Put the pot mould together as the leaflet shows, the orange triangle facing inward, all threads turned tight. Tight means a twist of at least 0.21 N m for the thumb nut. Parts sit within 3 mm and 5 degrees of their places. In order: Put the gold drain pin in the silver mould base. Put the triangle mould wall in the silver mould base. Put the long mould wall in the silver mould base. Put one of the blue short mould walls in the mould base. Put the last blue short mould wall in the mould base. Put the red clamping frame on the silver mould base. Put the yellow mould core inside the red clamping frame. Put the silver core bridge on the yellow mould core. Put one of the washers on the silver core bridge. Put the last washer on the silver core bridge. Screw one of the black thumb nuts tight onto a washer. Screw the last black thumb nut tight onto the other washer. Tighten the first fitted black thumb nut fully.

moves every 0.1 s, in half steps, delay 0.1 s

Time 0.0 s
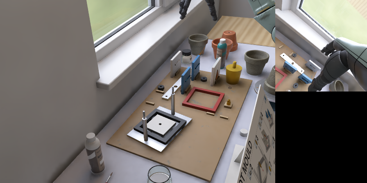C533 R554598538500600500409500541115t519487648i527625649m505626650r484626645e627601487

hold
Rm500498500
Ri497500500m500477498r500488501
Ri495500500m501448482r500451492
Ri493500499m502437455r502430465
Rm502455450r503442438
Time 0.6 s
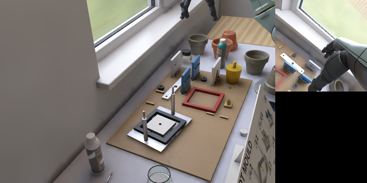C533 R554598538500600500409500541098t519487648i523624649m506584639r483590642e627601487

Rm502481466r503474446
Rm501496487
Rm500499493r500500492
Ri500501500m500500494
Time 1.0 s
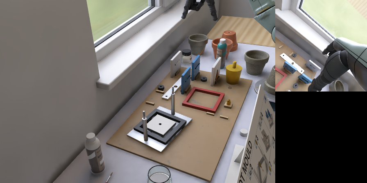C533 R554598538500600500409500541081t520487647i520621650m508553595r486548581e627601487

R504504498500496500500t500503501i500497500
R510508498500490500500t500507501i500493500
R524524495500478500500t500510501i500491500
R536542492500464500500t500511500i500491500
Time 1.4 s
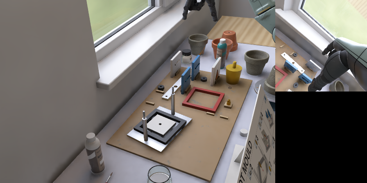C533 R556600538500600500407500536072t520492649i520615650m508553590r486548580e630602487

R546560492500456500500t500510500i500490500
R554572489500450500500t500510500i500490500
R556576488500446500500t500510500i500490500
R552574489500448500500t500511500i500490500
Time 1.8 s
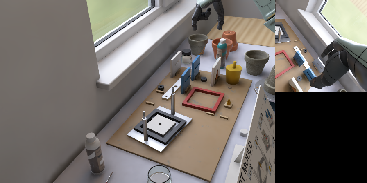C533 R567614536500600500400500501053t520506649i520602650m508553589r486548580e639605482

R546568490499454498500t500511500i500489500
R537558491499462498500t500510500i500489500
R526540496500474500500t500510500i500489500
R516526498499484498500t500510500i500495500
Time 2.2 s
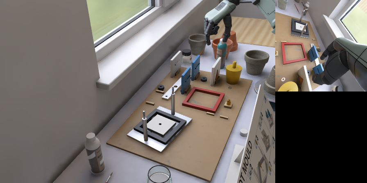C533 R575626534500600500404500471035t520517649i520590650m508553589r486548580e643606481

R508514499t500499500
R502504499500498500500t500507499i501490498m500500499r500500498
R499500498500500500500t500501500i500498500m500500501r500500499
R500500500t500505500m500500501
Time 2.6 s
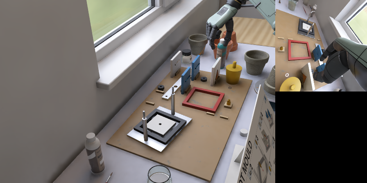C533 R577630533500600500407500464021t520526648i521580649m508552589r486548579e643607480

R500500500t500504500i500498500m500500501
Rt500501500i500501500r500500501
R500502500t500501500e501492497
Ri499503500e504484494
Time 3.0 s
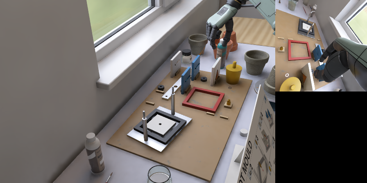C533 R577630533500600500407500464019t520529649i521582650m508552590r487548580e644606480

Re505478491
Re505472491
Re506468489
Re506464489
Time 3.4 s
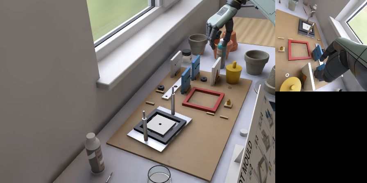C533 R577630533500600500407500464020t520529649i520583650m508552590r486548580e645600478

Re506464489
Re505464491
Re505466491
Re503470492
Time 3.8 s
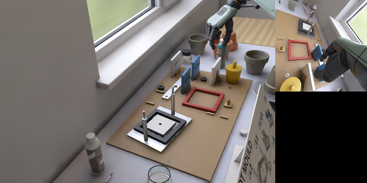C533 R577630533500600500407500464020t520529649i520583650m508552590r486548580e646592476

R500498500e502474495
Re503482497
R500498500
hold
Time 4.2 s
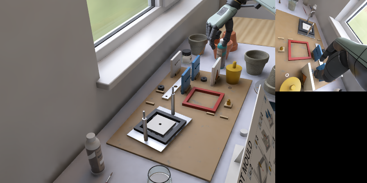C533 R577630533500600500407500465020t520529649i520583650m508552590r486548580e646588476

hold
hold
R500500489500496500500
R500504474500492500500
R502520454500486500500
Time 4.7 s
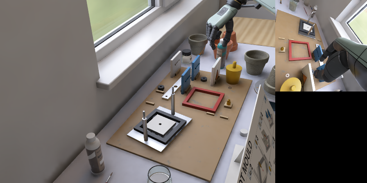C533 R577630531500600500408500462020t520529649i520583650m508552590r486548580e647589474

R503536434500480500500
R501546419500474500500
R501552413500472500500
R501556413498472501500
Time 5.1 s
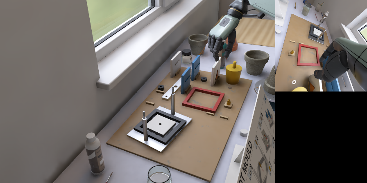C533 R578638516500600500415501448020t520529649i520583650m508552590r486548580e650590468

R502558415498472501500
R502560417498472501500
R503558419498474501500
R503550429500478500500
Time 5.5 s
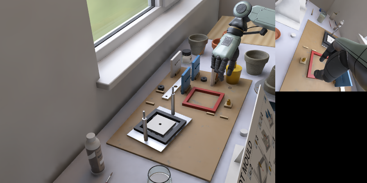C533 R578653495501600500429500429020t520529649i520583650m508552590r486548580e655590459

R500542444500482500500
R500532463498488501500
R501520480499494503500
R501508491
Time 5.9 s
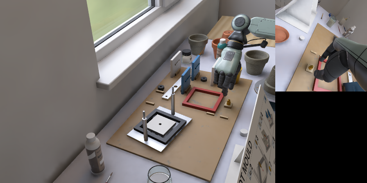C533 R578660487501600500437501423020t520529649i520583650m508552590r486548580e657590458

R501502497
hold
hold
R500512500500498500500t500502500i500499500
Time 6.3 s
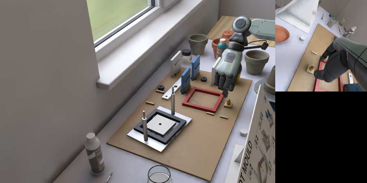C533 R578661486500600500437500423020t520529649i520583650m508552590r486548580e657590457

R504524498t499505500i500496500
R507530497500498500500
R507532497500496500500t500505500i501496500
R505530496t500504500i500496500
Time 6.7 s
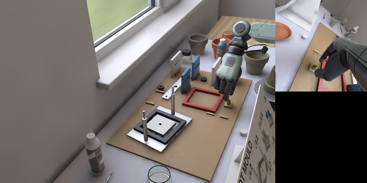C533 R579666486500600500438500421014t519533649i520580650m508552590r486548580e657590457

R504526498t500504500i500496500
R502520499t500504500i500496500
R500514500t500504500i500496500
R500506500500502500500t500504500i500496500
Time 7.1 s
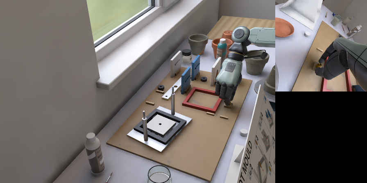C533 R580672485500600500439500421005t520539649i521575650m508552590r486548580e656590458

R500502500500504500500t500504500i501496500
R500500500500506500500t500505500i500500501
R502498499500506500500t500503499i500497499m500500499r500500499
R502490499t501508497i501490497m500500497r500500497
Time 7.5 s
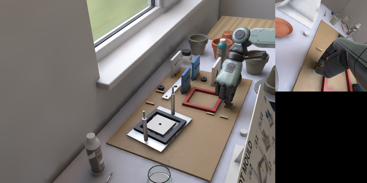C533 R580672485500600500436500423002t519542649i521574651m508552590r486548580e657590458

R497476499t502513495i503484494m500499496r500500496
R488452496500504500500t502514495m500500496r500500496
R477436492500510500500t501513496i502489496m500500496r500500496
R454436482500518500500t501512496m500500496r500500497
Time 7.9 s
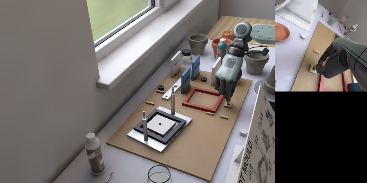C533 R578664485500600500434500425000t520545647i522568649m508552585r487548575e658590457

R432444472500526500500m500500496r500501497
R419454466498532501500m500500496r500501497
R414466464498534501500
R412476465498536501500m500500496r500501497
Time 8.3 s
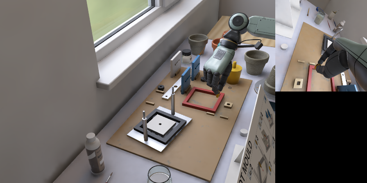C533 R561652478501600500418501443000t520545647i522569649m508552580r486549571e657590458

R410482466499536503500
R412490465499536503500
R411494463501536502500t502511496m500501498r500502498
R411500463501536502500
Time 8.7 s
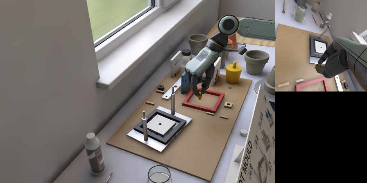C533 R544650471502600500407501464000t519545647i522569649m508553577r486550569e652590460

R410504466500536504500
R412510465500536504500
R411516463501536502500
R412524465501534502500
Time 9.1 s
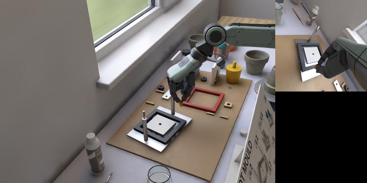C533 R522652463501600499400501494000t520545647i522569649m508554576r486552567e636588460

R416532465501532502500
R435540473501526502500
R453542480502518504500
R476536488502510504500
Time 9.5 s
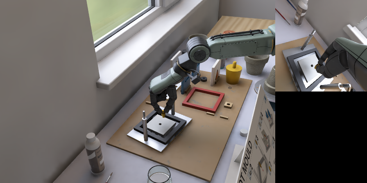C533 R507660457501600500401501514000t520545647i522569649m508554576r486552567e621584458

R492524497501506502500
R500514500
hold
hold
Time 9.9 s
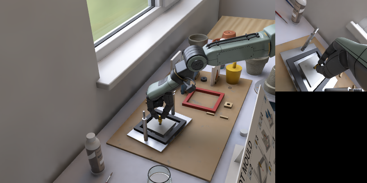C533 R506664456501600500401501516000t520545647i522569649m508554576r486552567e619583458

hold
R499500498489500500500t503511497
R500502496481500497500
R499508498
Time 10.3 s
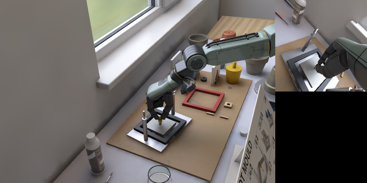C533 R506664456501600495401502516000t520545647i522569649m508554576r486552567e620583458

R500516500496500500500
R502520499
R504524500
R503526501
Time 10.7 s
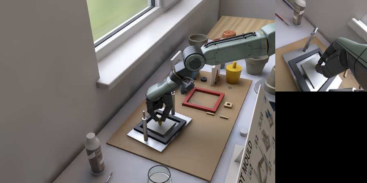C533 R506665455501600491401502516000t521545648i522568649m508554576r486552567e618583459

R504532500t501510497i501492498
Rt499505498i500496499m500500501r500499501
Rt499503499i500498500m500500504r500499503
R511532500m500499505r500498504
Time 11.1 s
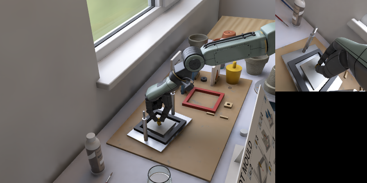C533 R505666455500600491401501516000t521544648i522568649m508553576r486551568e617582459

hold
R509530501i500498500m500500503r500499503
R504518500501500497500
R500508500500498500500
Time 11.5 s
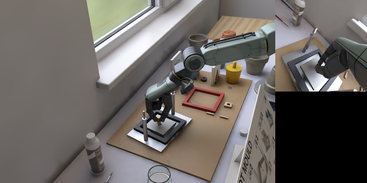C533 R505666455500600491401501516000t521544648i522568649m508553581r487549572e617582459

R500500500
R502496499
R503494503m500500501r500500501
R506492504t500505499i501495498
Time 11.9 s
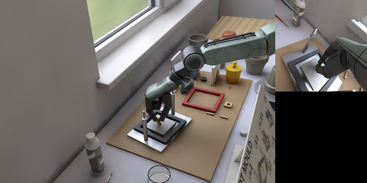C533 R505665455500600491401501515000t520544648i522569650m508553582r487549573e618583459

R507494506501500497500t500506499i501494498m500499500r500500499
R505498507t501507498i501493498m500500499
R502500504t501508498i501492498m500500498r500501498
Rt501509497i501490497m500501497r500501498
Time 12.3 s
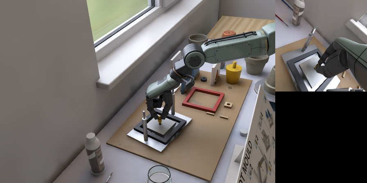C533 R506664457501600491401502515000t520544648i522569650m508553582r486550572e619583459

Rt501511497i502489496
hold
Rt502513496i502488496m500500498r500501498
R502500499500500504500t502514495i502487495m500500497
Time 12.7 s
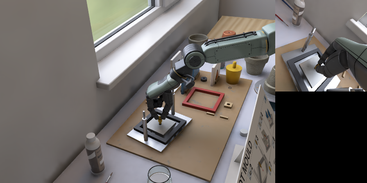C533 R506664456501600491401502515000t520545648i522568649m508554579r486551570e619583459

R504500500499502507500
R504508500
R500514500499500503500m500500499r500500499
R500518500
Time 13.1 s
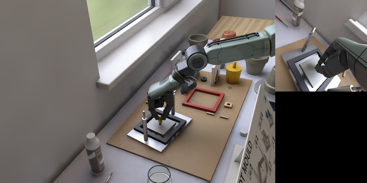C533 R506665456497599490401499516000t520545648i522568649m508554576r486551569e621584459

R502518499
R500510500
R500502500
hold
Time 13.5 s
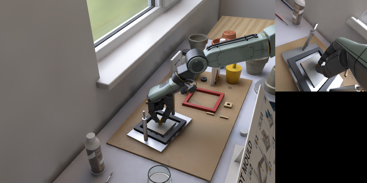C533 R506668456497599490401499516000t520545648i522568649m508554576r486551568e620584459

hold
Rt501507498i501493498
R500498500t500499500i500499500
Ri500501500
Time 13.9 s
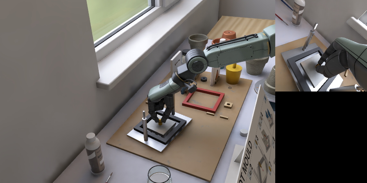C533 R506668456497599490401499516000t520545648i522569650m508554576r486551568e620584459

R500496500
R500490500t500500499i500501500
R500484500t500499500i500501500
R500474500t500495500i499505500m500500501r500500501
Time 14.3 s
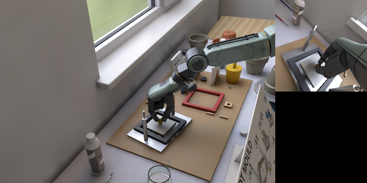C533 R506666456497599490401499516000t520543648i522570650m508554576r486551568e620584459

R500470500t500490501i499510500m500500502r500498505
R500474500t500490500m500499508r500499506
R500484500t500494500i499505500m500499506r500499507
R500492500m500497506r500499506
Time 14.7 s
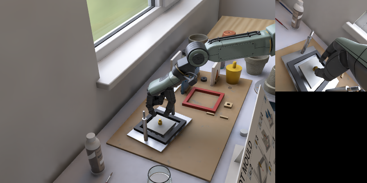C533 R506660456497599490401498516014t520533648i521580650m509553581r487550573e622585459

Rm500498505r500498505
Rr500499503
hold
Rt500499501i500501501m499502503
Rt500495502i500507502m499501507
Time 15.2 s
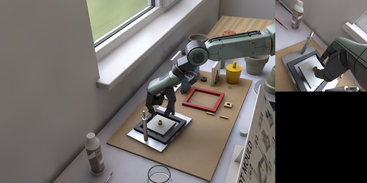C533 R506660456497599490401499516014t519532648i520580650m509550587r487548579e623585459

Rt500482503i500520503m498508528
Rt500468501i506533501m498534552
Rt500464498i507532498m500563551
Rt500473496i507522496m501558530
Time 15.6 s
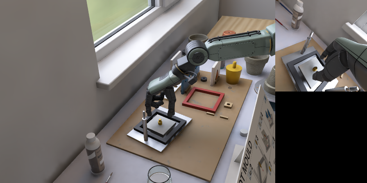C533 R506660456497599490401499516049t519514652i522603653m507560621r487548579e623585459

Ri506511497m502538508
Rm501518500
hold
R500498500t500501500i500499500m500499499
